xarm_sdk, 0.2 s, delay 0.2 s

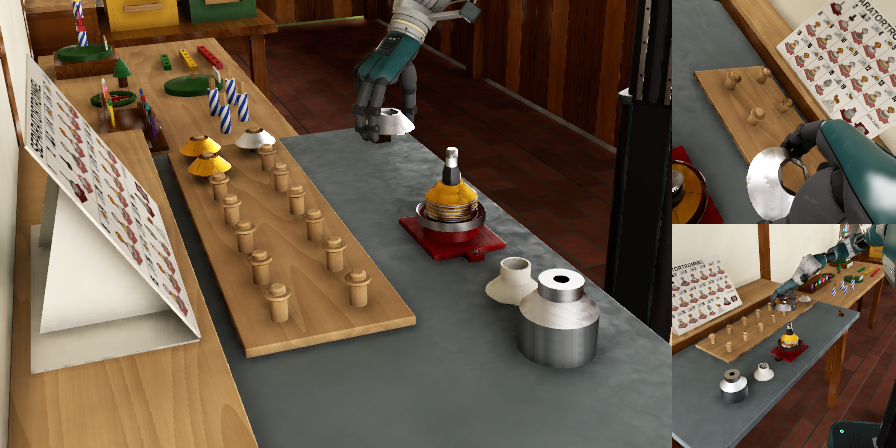R 467 -191 174, 3 3 -100, 100 -3 3, 72, tips 15 5 125, 23 93 125, 6 92 125, -10 41 64, -22 39 57. Base. Camera 1467 656 615, -65 -63 -42, -68 73 -4
arm.set_servo_cartesian([467.2, -191.3, 174.4, 178.1, -1.6, 88.5])
arm.set_gripper_position(641)
arm.move_thumb(15.2, 4.6, 124.7)
arm.move_index(23.5, 92.6, 124.9)
arm.move_middle(6.3, 91.5, 125.2)
arm.move_ring(-10.1, 40.7, 63.5)
arm.move_little(-21.6, 39.0, 57.4)
base.move(0.0, 0.0, 0.0)

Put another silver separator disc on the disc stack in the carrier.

arm.set_servo_cartesian([435.5, -110.7, 179.5, 178.5, -2.2, 88.0])
arm.set_gripper_position(508)
arm.move_thumb(15.4, 7.4, 124.9)
arm.move_index(23.2, 90.9, 125.3)
arm.move_middle(6.3, 90.8, 125.2)
arm.move_ring(-10.3, 40.1, 64.0)
arm.move_little(-21.3, 39.0, 57.8)
base.move(0.1, 0.1, 0.0)
